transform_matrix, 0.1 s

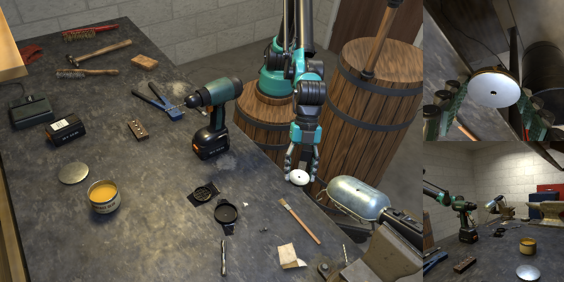R 89 627 21, -6 42 -90, -98 -17 -1, 62. Camera 197 1371 829, 16 -70 -69, -97 -23 1
matrix: 0.163 -0.985 -0.065 0.089 -0.890 -0.175 0.422 0.627 -0.427 -0.011 -0.904 0.021; gripper: 0.062

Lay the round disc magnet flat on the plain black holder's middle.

matrix: 0.165 -0.983 -0.078 0.084 -0.891 -0.182 0.416 0.623 -0.423 0.001 -0.906 0.021; gripper: 0.053
